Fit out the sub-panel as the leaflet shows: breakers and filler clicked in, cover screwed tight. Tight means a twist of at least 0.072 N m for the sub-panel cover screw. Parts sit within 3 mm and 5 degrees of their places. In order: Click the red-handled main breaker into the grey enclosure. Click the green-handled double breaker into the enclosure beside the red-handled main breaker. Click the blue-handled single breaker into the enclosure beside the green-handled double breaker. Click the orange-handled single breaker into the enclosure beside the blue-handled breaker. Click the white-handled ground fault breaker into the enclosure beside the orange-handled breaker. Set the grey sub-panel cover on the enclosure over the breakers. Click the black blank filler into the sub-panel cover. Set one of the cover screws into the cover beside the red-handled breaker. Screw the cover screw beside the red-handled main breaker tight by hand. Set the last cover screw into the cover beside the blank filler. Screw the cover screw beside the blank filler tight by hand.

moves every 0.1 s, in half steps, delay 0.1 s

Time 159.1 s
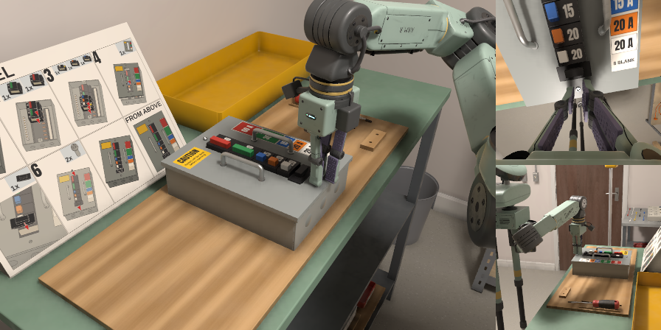C534 R533611405500600500564500577013e605573455

hold
R501500501500496500500
R500500500500508500500
R499500499500546500500
R497500497500586500500
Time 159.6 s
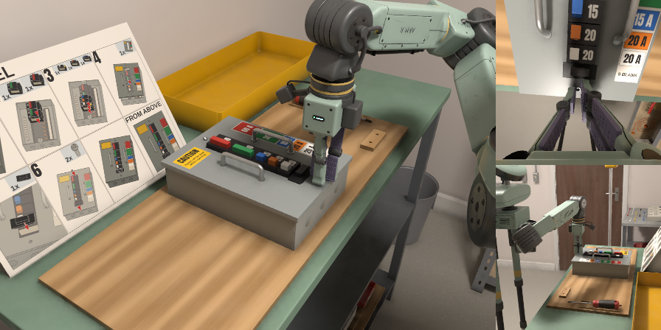C534 R533611405500600500552500585008e605573455

R496500496500610500500e525442471
R494500497500614500500e506474489
R493500499500614500500e496490496
R494500500500596500504e493500501
R497500500500520500500
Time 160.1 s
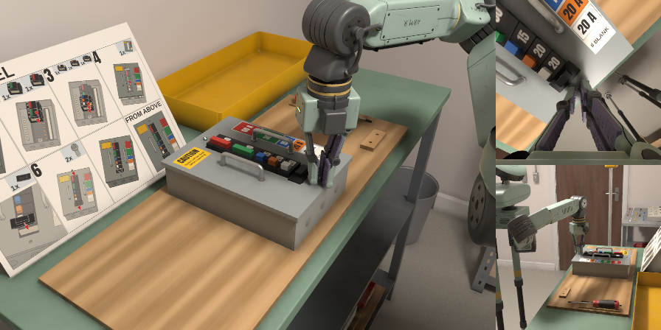C534 R532611405500600500600500505008e609564450

R503500500500438500500e473556527
R506500500500396500500e476554524
R506500503500388500500e487532513
R504500504500388500500e497514506
R504500504500396500500e506502500
